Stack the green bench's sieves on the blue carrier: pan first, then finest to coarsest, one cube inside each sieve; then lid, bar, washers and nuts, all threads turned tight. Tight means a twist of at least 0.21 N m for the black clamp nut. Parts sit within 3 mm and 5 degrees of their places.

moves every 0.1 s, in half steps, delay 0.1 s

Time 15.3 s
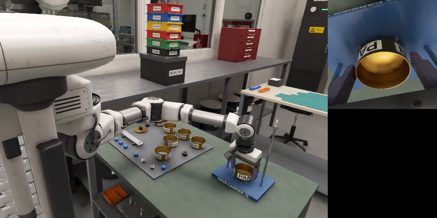C522 R585640435518597517432500573084e489582456

R484490485
R467478473e482498510
R453468459e481494512
R440464454e474490516
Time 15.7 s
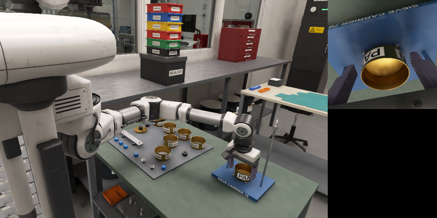C522 R580637431519597517432500573084e487582457

R428466462e462490521
R418470477
R405478499
R398486519500500503500
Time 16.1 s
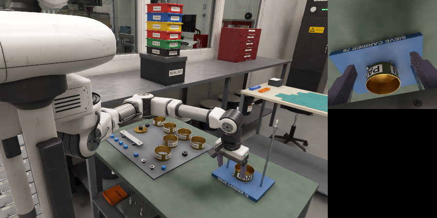C522 R565630424519597517432501573084e479580461

R396490534
R399494546e392504527
R404498557e383506522
R409500563e383508514
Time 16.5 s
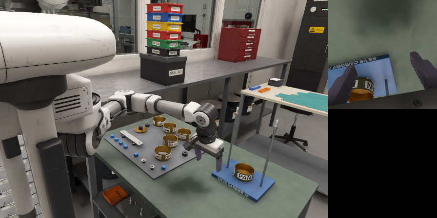C522 R544628431519597517432500573084e459579467

R413500568
R413500568
R413500568
R414500566e383506481
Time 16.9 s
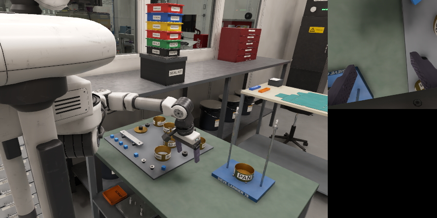C522 R526628445519597517432500573084e434580469

R416500568e390510473
R416500568
R419504565
R429508559
